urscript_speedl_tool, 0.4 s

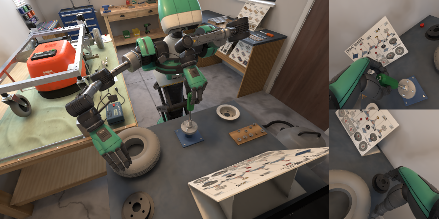R -202 499 301, 0 100 0, 73 0 -68, 96, tips 15 -10 124, 21 99 126, 4 104 126, -12 104 122, -28 102 103. L 85 430 510, 0 100 0, -41 0 91, 24, tips 15 -26 124, 24 -65 126, 6 -64 125, -10 -40 59, -21 -40 53. Base. Camera 690, -5 69 73, 100 7 0

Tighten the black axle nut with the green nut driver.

speedl(in_tool([0.000, 0.000, 0.000, 0.00, 0.00, 0.00]), a=5) # right
rq_move(0) # right
set_thumb([0.000, 0.000, 0.000]) # right
set_index([0.000, 0.000, 0.000]) # right
set_middle([0.000, 0.000, 0.000]) # right
set_ring([0.000, 0.000, 0.000]) # right
set_little([0.000, 0.000, 0.000]) # right
speedl(in_tool([0.000, 0.000, -0.002, 0.01, 0.01, 1.98]), a=5) # left
rq_move(231) # left
set_thumb([0.002, -0.005, -0.001]) # left
set_index([0.000, 0.000, 0.000]) # left
set_middle([0.000, 0.000, 0.000]) # left
set_ring([0.000, -0.002, -0.003]) # left
set_little([-0.001, -0.002, -0.003]) # left
set_base([0.000, 0.000, 0.000])
